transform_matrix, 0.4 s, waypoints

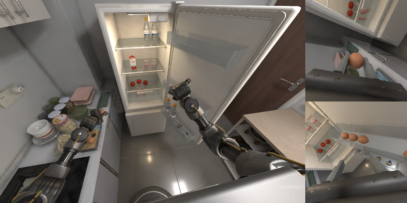R 634 -281 513, 66 -24 -71, -55 -80 -23, 73. L 723 283 351, 87 -5 -49, -49 -11 -87, 41. Base. Camera 131 -16 975, 70 -14 -70, -19 -98 0
right matrix: 0.514 -0.546 0.662 0.634 -0.541 -0.805 -0.244 -0.281 0.666 -0.233 -0.709 0.513; gripper: 0.073
left matrix: 0.008 -0.490 0.872 0.723 -0.993 -0.106 -0.051 0.283 0.118 -0.865 -0.487 0.351; gripper: 0.041
base: 0.000 0.000 0.000

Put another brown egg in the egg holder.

right matrix: 0.417 -0.838 0.352 0.701 -0.757 -0.535 -0.376 -0.365 0.503 -0.110 -0.857 0.498
left matrix: 0.318 -0.714 0.624 0.734 -0.948 -0.236 0.213 0.408 -0.005 -0.659 -0.752 0.340; gripper: 0.039
